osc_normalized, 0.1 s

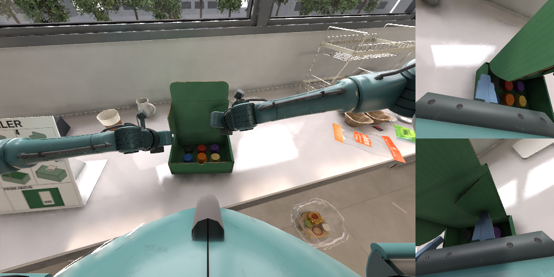R 535 -40 970, 69 25 -68, 12 -97 -23, 0. L 495 150 921, 67 -25 -70, -9 -96 25, 0. Base. Head 0 46. Camera 108 0 1324, 70 0 -72, 0 -100 0

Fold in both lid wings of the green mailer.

[-0.049, -0.008, 0.000, 0.000, 0.000, 0.000, 0.99, 0.000, 0.000, 0.000, 0.000, 0.000, 0.000, 1.00, 0.000, 0.000, 0.000, 0.000, 0.000]
